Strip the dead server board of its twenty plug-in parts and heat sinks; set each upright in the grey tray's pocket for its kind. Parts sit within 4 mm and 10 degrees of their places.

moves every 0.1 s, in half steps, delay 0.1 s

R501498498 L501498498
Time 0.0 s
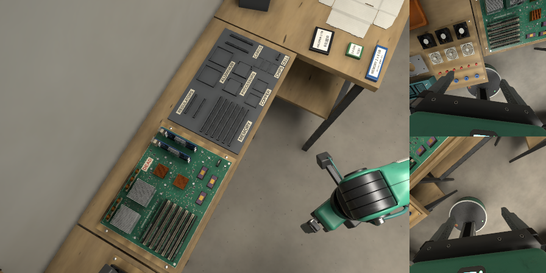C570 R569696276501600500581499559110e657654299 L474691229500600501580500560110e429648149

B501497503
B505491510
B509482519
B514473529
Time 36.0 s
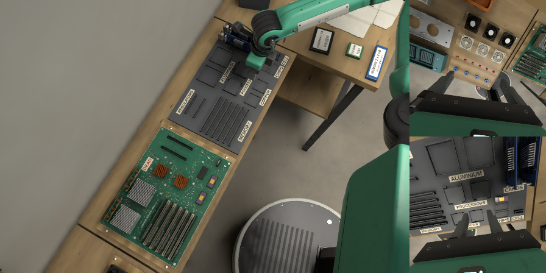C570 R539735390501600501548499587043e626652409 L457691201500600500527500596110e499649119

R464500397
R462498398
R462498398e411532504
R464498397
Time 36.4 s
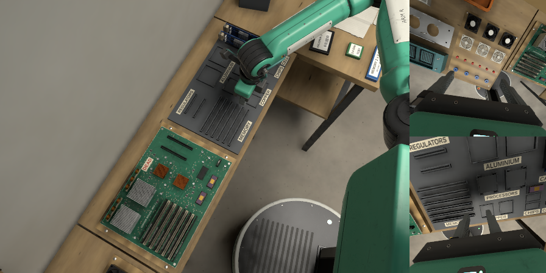C570 R529735365501600501549499587039e605662411 L457691201500600500527500596110e499649119

R462498398
R464500397
R464498397
R464498400
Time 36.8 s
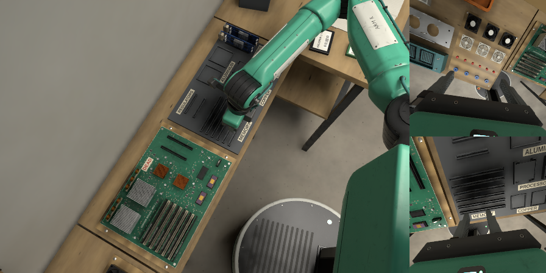C570 R521735343501600501549499587039e582671407 L457691201500600500527500596110e499649119

R462498398
R463498401e392530452
R464500400e394526446
R467506408499498502500
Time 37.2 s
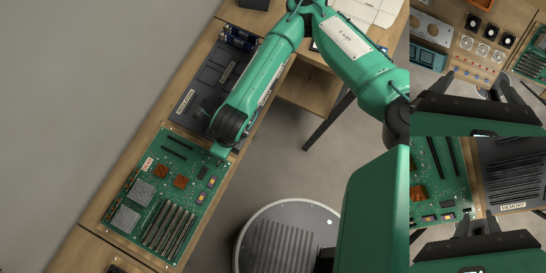C570 R513735323501600501549499587039e564676400 L457691201500600500527500596110e499649119

R471512419
R481516445
R492518472
R498512490
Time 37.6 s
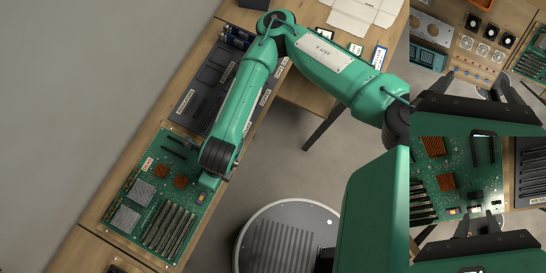C570 R506738305500600501548499588039e547683388 L457691201500600500527500596110e499649119

R501504498
hold
hold
hold
hold
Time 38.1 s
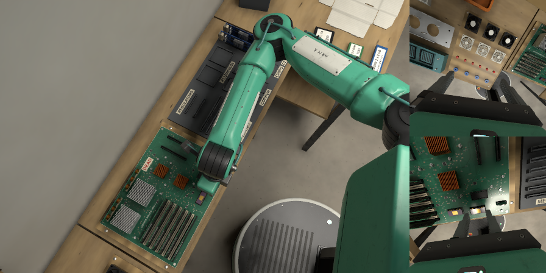C570 R506739304500600501548500588039e546683388 L457691201500600500527500596110e499649119

hold
R505500504
hold
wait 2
R500508500
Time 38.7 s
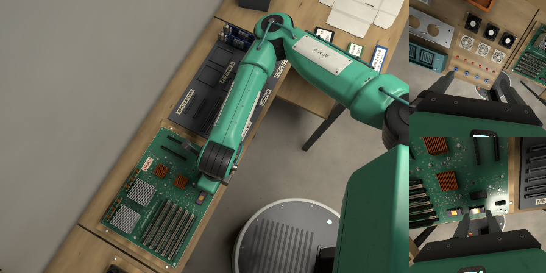C570 R506739305500600500548500588039e547683388 L457691201500600500527500596110e499649119

R500516500
R500516500
R502512501
R502506501
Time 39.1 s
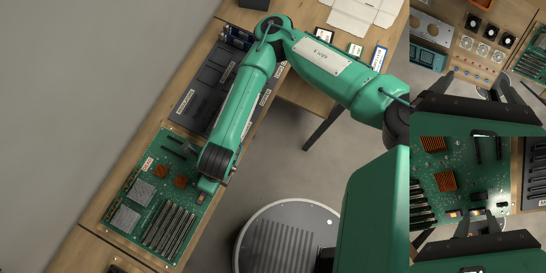C570 R506742305500600500548500588039e547684387 L457691201500600500527500596110e499649119

hold
hold
R502498501500500500461
hold
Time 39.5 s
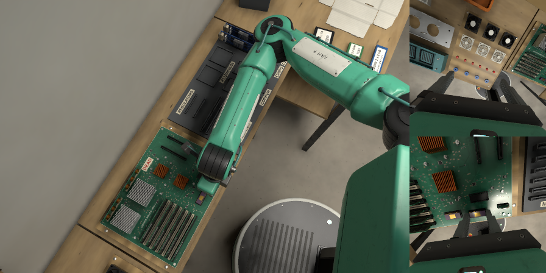C570 R506743305500600501548499588035e547685387 L457691201500600500527500596110e499649119

hold
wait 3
R503494500
R503490500
R503488500
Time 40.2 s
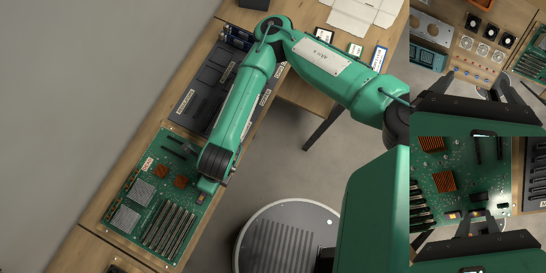C570 R506742305500600501548500588035e547684387 L457691201500600500527500596110e499649119

R502488501
R502476504
R507466514
R519468539
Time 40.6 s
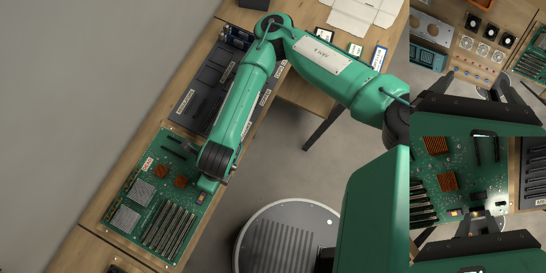C570 R506737306500600501548499588035e548682389 L457691201500600500527500596110e499649119

R533476567
R542484587
R546494595
R547498597
